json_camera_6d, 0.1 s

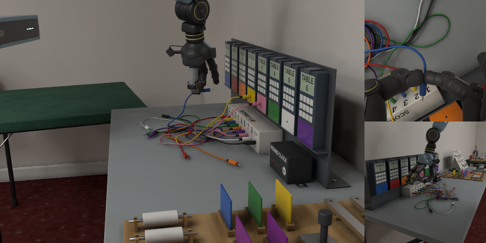R 60 -106 1457, 11 87 49, 34 -49 80, 0, tips 0 -13 158, 30 94 177, 0 7 161, -30 94 177. Base. Camera 411, -3 -96 -27
{"arm": {"position": [0.060, -0.106, 1.457], "rotation": [-0.936, -0.078, 0.343, 0.336, -0.492, 0.804], "gripper": 0.000, "thumb": [0.000, -0.013, 0.158], "index": [0.030, 0.094, 0.177], "middle": [0.000, 0.007, 0.161], "ring": [-0.030, 0.094, 0.177]}, "base": [0.000, 0.000, 0.000]}

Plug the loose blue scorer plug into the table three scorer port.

{"arm": {"position": [0.061, -0.126, 1.517], "rotation": [-0.973, -0.040, 0.225, 0.213, -0.517, 0.829], "gripper": 0.000, "thumb": [0.000, -0.003, 0.152], "index": [0.030, 0.094, 0.176], "middle": [0.000, -0.009, 0.151], "ring": [-0.030, 0.094, 0.176]}, "base": [0.000, 0.000, 0.000]}
